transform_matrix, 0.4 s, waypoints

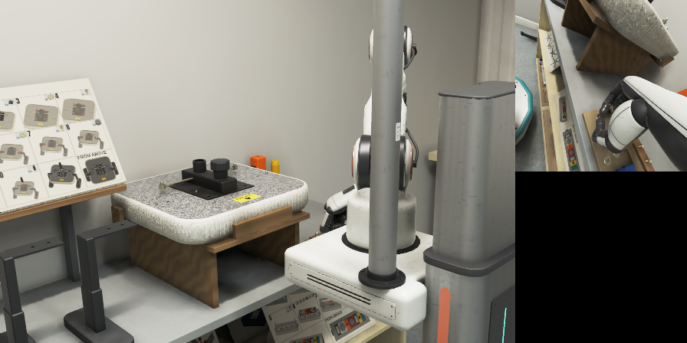R 422 -300 30, 3 2 -100, 70 71 4, 1, tips 24 50 154, 26 82 157, 9 63 94, -14 59 83, -30 58 75. Base. Camera -692 1026 748, 72 -64 -27, -67 -74 -3
matrix: -0.712 0.701 0.026 0.422 0.702 0.712 0.025 -0.300 -0.001 0.036 -0.999 0.030; gripper: 0.001; thumb: 0.024 0.050 0.154; index: 0.026 0.082 0.157; middle: 0.009 0.063 0.094; ring: -0.014 0.059 0.083; little: -0.030 0.058 0.075
base: 0.000 0.000 0.000

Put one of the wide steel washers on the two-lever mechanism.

matrix: -0.710 0.704 0.023 0.430 0.704 0.709 0.026 -0.292 0.002 0.035 -0.999 0.112; gripper: 0.000; thumb: 0.024 0.052 0.153; index: 0.026 0.080 0.155; middle: 0.009 0.063 0.096; ring: -0.015 0.059 0.085; little: -0.030 0.057 0.077
